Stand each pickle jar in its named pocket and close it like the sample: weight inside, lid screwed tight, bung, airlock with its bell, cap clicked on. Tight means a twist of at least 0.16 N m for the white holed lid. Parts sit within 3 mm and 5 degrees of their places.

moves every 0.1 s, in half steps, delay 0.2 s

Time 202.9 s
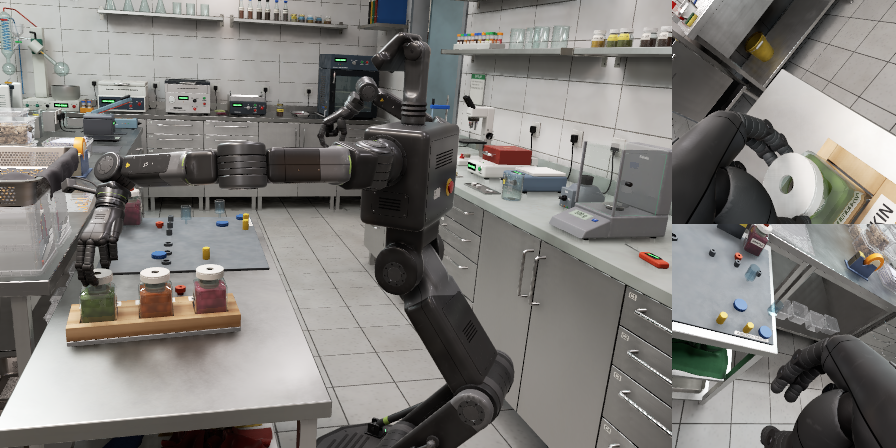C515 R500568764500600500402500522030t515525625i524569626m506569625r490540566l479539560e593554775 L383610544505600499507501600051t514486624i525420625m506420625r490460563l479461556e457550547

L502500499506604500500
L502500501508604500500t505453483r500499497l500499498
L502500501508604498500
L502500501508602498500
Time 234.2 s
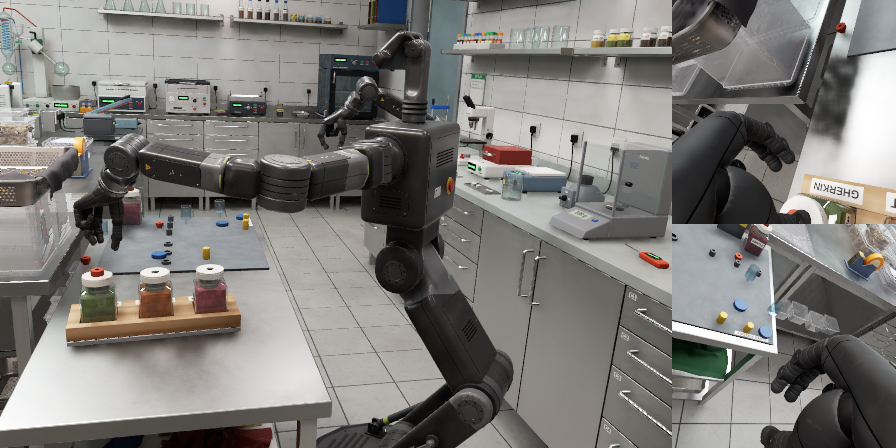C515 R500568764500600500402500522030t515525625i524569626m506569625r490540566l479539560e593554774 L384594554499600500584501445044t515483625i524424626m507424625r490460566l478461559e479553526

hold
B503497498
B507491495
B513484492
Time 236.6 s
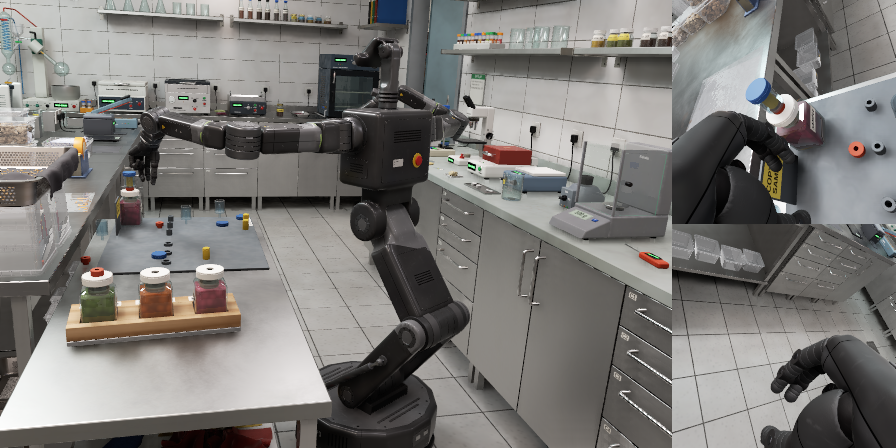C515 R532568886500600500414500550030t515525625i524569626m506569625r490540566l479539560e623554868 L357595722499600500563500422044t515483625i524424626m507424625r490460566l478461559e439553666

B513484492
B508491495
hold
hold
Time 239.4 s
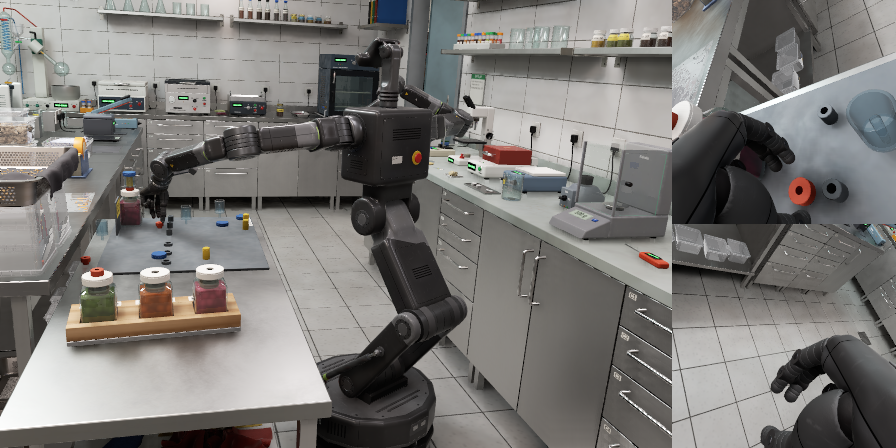C515 R538568900500600500416500554030t515525625i524569626m506569625r490540566l479539560e629554879 L357632742500600500560500420044t515483625i524424626m507423625r490460566l478461559e435559688

hold
hold
hold
Lt500494500i500507500m500505500
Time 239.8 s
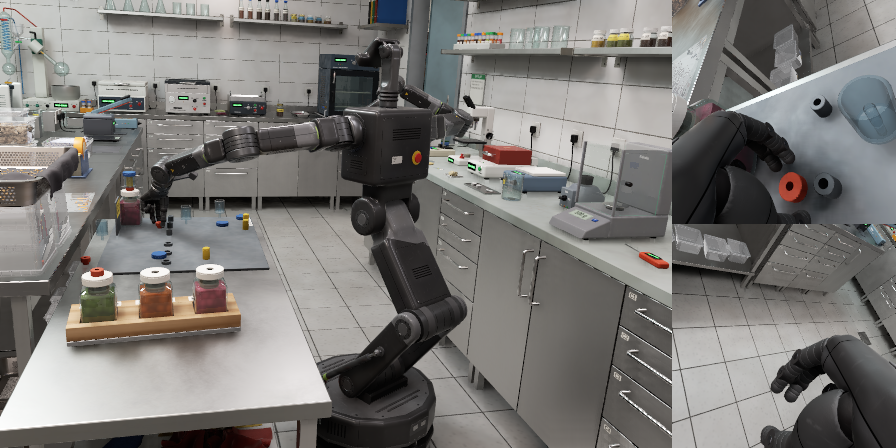C515 R538568900500600500416500554030t515525625i524569626m506569625r490540566l479539560e629554879 L357636742500600500560500420044t515483625i524424626m507423625r490460566l478461559e434560689

hold
Lt500494500i500507500m500505500
Lt500495500i500507500m500505500
Lt500495500i500507500m500505500
Lt500495500i500507500m500505500
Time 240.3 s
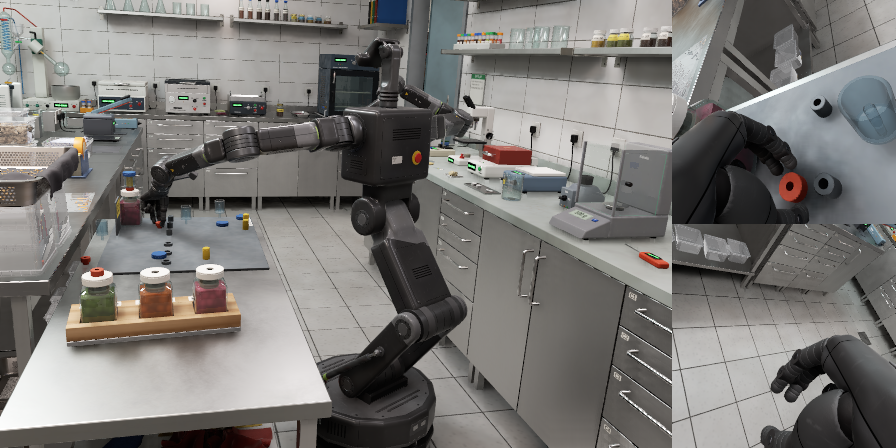C515 R538568900500600500416500554030t515525625i524569626m506569625r490540566l479539560e629554879 L357636742500600500560500420033t515477625i524431626m507428625r490460566l478461559e434560689

Lt500494500i500507500m500505500
Lt500499499i500503499m500505500
Lm500506500
Lm500506500
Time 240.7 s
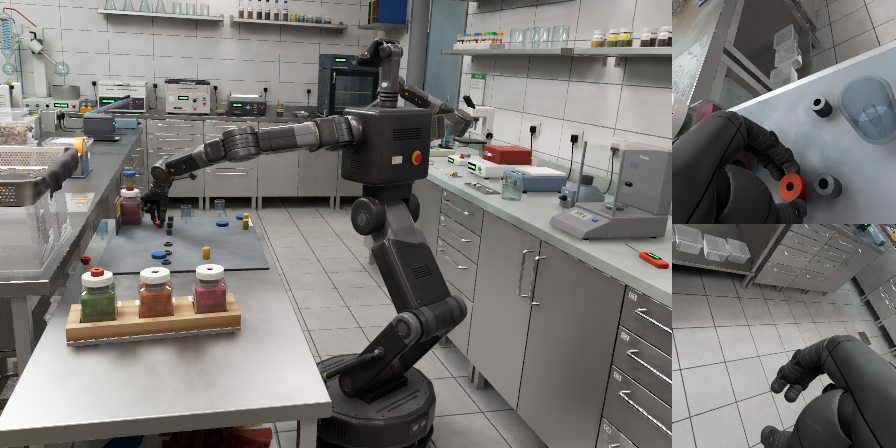C515 R538568900500600500416500554030t515525625i524569626m506569625r490540566l479539560e629554879 L357636742500600500560500420021t515473625i524438627m507435625r490460566l478461559e434560689

Lm500506500
Lt500494499i499503499m499501499
Lt500491498i499504499m499501498r500500497l501500498
hold
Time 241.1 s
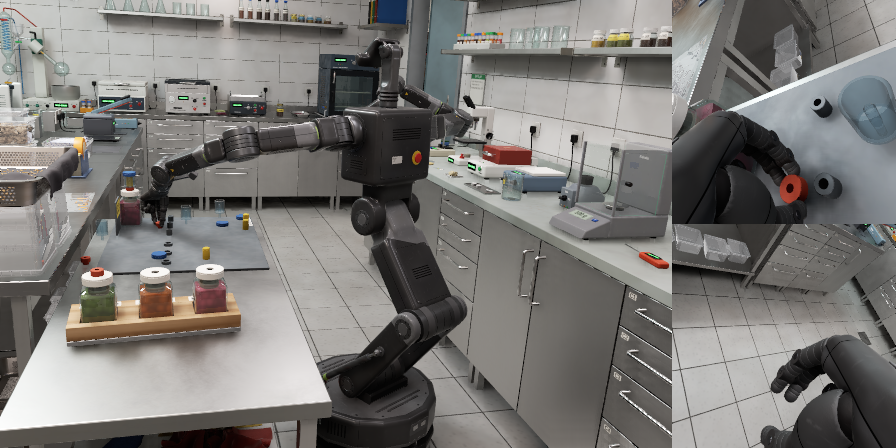C515 R538568900500600500416500554030t515525625i524569626m506569625r490540566l479539560e629554879 L357636742500600500560500420020t515474624i524440625m507440626r490460566l478461559e434560689

Lr500500497l501500497
Lt501493499m500503499r500500497
Lr500500497l500500498
hold
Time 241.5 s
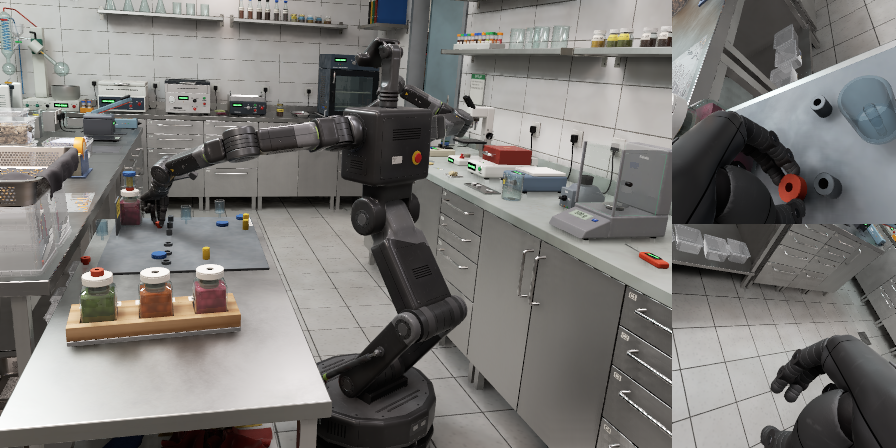C515 R538568900500600500416500554030t515525625i524569626m506569625r490540566l479539560e629554879 L357636742500600500560500420018t514472624i524439626m506439625r490460563l479461557e434560689

Lr500499498l500499498
Li499505499
L501496502r500499498l500499498
L501492502t501492498
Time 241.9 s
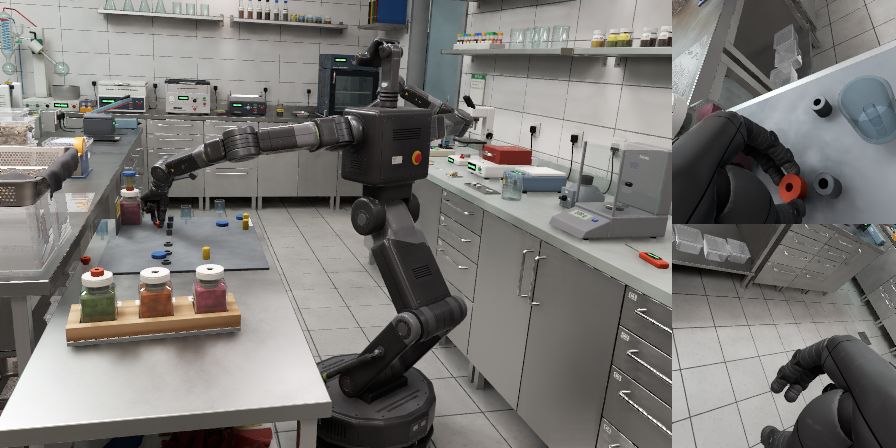C515 R538568900500600500416500554030t515525625i524569626m506569625r490540566l479539560e629554879 L357636742500600500560500420018t515472624i524439626m506439625r490460560l479460554e434560689

L501486502r499499499l500499499
L502478501m500504498r499499499
L502472501
L500464500r500499499l500500499
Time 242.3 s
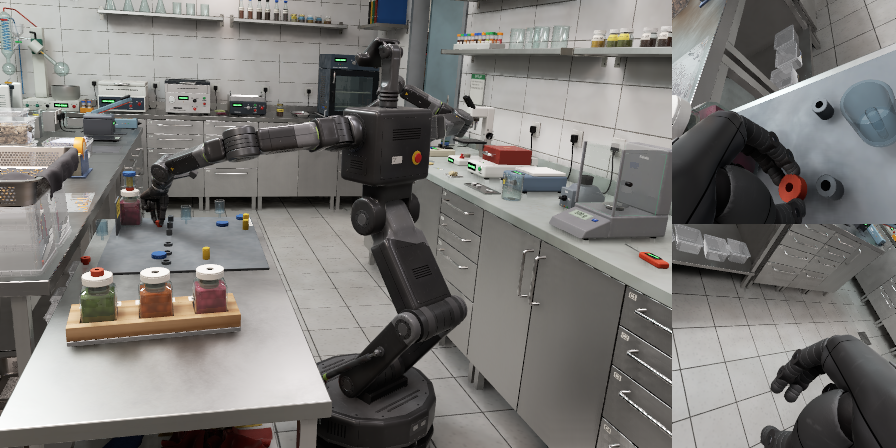C515 R538568900500600500416500554030t515525625i524569626m506569625r490540566l479539560e629554879 L357635742500600500560500420018t515472624i524440626m506439625r490459558l479459553e434559689

L500466500
Lt500491498r500499499
Li499505498
hold
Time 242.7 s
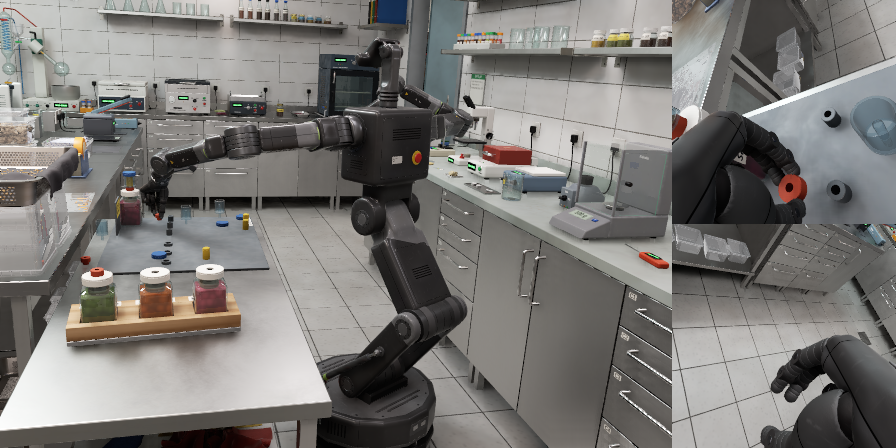C515 R538568900500600500416500554030t515525625i524569626m506569625r490540566l479539560e629554879 L357628742499600500560500420018t515473624i524440626m506440625r490458557l478459552e435558687

Lt501491498
L501494502
L501474502
L498446501
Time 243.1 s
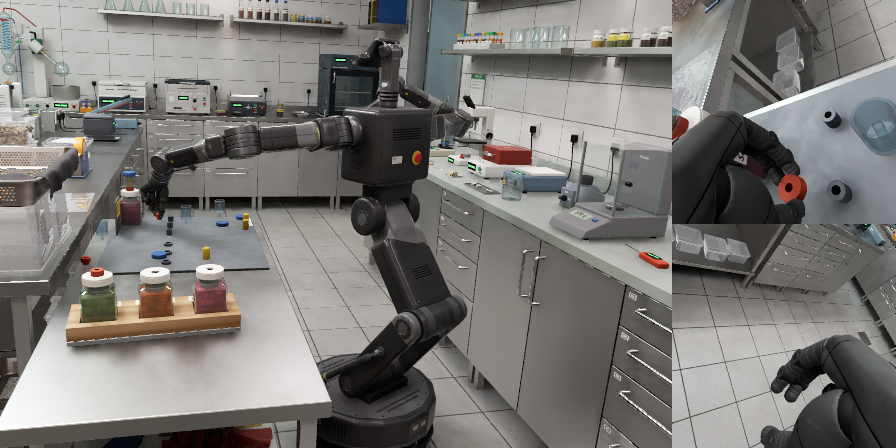C515 R538568900500600500416500554030t515525625i524569626m506569625r490540566l479539560e629554879 L357628742500600500560500420018t514472624i524440625m506439625r490457557l478459552e435558687

L488418493502496499500
L479402487502490499500
L472396484502488499500
L467396481500486500500
